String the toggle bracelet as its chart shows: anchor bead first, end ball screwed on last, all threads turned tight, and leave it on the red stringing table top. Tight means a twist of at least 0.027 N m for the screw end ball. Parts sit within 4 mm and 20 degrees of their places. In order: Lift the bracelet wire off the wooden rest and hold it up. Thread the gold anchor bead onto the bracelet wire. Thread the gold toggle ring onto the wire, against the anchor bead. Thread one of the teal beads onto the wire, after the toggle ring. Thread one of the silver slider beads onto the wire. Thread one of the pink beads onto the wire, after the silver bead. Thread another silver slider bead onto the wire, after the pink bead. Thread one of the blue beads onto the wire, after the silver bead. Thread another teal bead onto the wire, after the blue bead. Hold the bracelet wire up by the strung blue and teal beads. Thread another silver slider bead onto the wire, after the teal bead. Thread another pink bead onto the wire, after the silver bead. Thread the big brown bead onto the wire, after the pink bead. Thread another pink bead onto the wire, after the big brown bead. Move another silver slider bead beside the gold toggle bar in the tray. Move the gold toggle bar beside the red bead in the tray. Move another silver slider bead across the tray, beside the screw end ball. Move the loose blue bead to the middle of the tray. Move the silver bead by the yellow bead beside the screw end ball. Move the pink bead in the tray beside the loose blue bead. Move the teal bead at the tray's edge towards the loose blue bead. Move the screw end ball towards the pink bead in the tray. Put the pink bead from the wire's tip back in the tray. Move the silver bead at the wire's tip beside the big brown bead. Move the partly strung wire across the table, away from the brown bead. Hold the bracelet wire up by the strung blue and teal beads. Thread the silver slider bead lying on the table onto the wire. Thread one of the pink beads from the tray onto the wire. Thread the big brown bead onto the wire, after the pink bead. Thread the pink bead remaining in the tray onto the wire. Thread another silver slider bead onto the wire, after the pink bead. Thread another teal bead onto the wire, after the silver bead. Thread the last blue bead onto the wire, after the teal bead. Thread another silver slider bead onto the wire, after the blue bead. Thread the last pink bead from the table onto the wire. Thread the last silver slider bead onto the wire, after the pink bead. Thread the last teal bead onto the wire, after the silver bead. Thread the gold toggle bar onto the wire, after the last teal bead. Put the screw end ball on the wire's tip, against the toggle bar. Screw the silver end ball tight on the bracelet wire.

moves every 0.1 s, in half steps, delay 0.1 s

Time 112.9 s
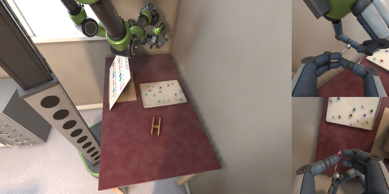C550 R525627469512598484411503454002t500489630i512511631m488507629e477578388 L524625484597514480476547415000t500503629i512494632m488494632e415585451

R500508494
R501508496
R501508496
R501508496
hold
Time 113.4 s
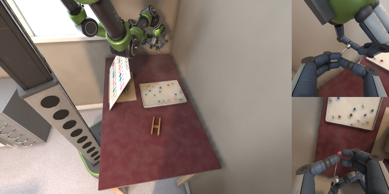C550 R526629469512598484411503454002t500489630i512511631m488507629e477578387 L524625484597514480476547415000t500503629i512494632m488494632e415585451

hold
hold
hold
hold
hold
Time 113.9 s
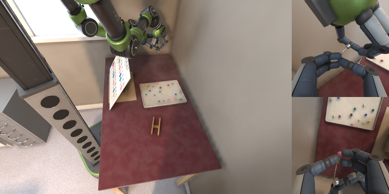C550 R526630469512598484411503454002t500489630i512511631m488507629e477578387 L524625484597514480476547415000t500503629i512494632m488494632e415585451

hold
R500498496
hold
hold
hold
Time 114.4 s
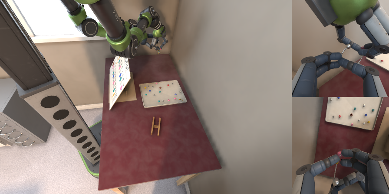C550 R526629469512598484411503454002t500489630i512511631m488507629e477578387 L524625484597514480476547415000t500503629i512494632m488494632e415585451

R499498497
Rt500502499i500496498
Rt500501499i500499499 Lt500495497i500506496
Rt500499500i500501500m500501500 Lm500506496
Rt500498500i500502500m500502500
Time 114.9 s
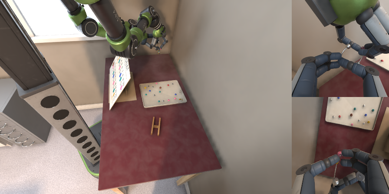C550 R526629469512598484411503454003t500489629i512511631m488507629e477578387 L524625484597514480476547415000t500503629i512494632m488494632e415585451

Rt500496500i500503500m500504500 Lt500496498i500504497m500505497
Rt500494500i500505500m500507500
Rt500494500i500505499m500508501
Rm500507501
Rm500505502
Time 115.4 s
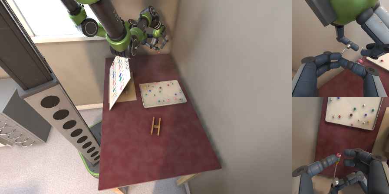C550 R526629469512598484411503454015t500483630i512516631m488514629e477578387 L524625484597514480476547415000t500503629i512494632m488494632e415585451

hold
hold
R499496497
R498492499
R498482499
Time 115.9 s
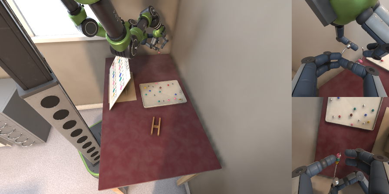C550 R526629469512598484411503454019t500481630i512518630m488517631e477578387 L524625484597514480476547415000t500503629i512494632m488494632e415585451

R497474497500502500500t500501500m500499500
R505466474502516501500t500503498i500498499m500498499
R514464445503534503500t500501500i500500501m500499500
R526478409505548504500t500502499i500498499m500498499
R533500384506556502500t500500501i500499500m500500501
